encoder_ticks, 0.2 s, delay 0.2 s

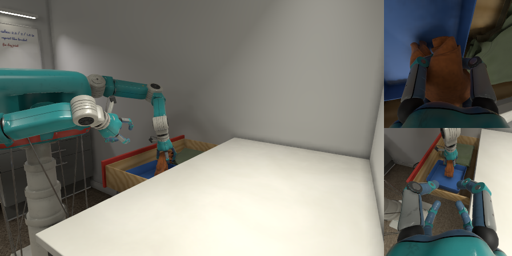R joints 71 17 -47 66 -69 69 -106, 481 106 967, -28 82 -50, 79 -10 -60, 50, tips 0 -32 123, 31 0 123, 0 31 123, -31 0 124. L joints 47 77 -70 108 66 -75 6, 388 450 743, 0 23 -97, -75 64 16, 29, tips 0 21 123, 21 0 123, 0 -21 122, -21 0 123. Torso joints 395. Base. Camera 1189 -435 1177, -58 79 -21, 81 59 2
2859,2237,1514,2795,1262,2831,837,50,0,-32,123,31,0,123,0,31,123,-31,0,124,2585,2924,1248,3277,2794,1194,2116,29,0,21,123,21,0,123,0,-21,122,-21,0,123,395,0,0,2048

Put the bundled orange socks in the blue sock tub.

2859,2238,1514,2795,1262,2831,838,50,0,-32,123,31,0,123,0,31,123,-31,0,123,2603,2886,1222,3281,2777,1184,2160,28,0,20,123,20,0,123,0,-21,122,-21,0,123,395,0,0,2048
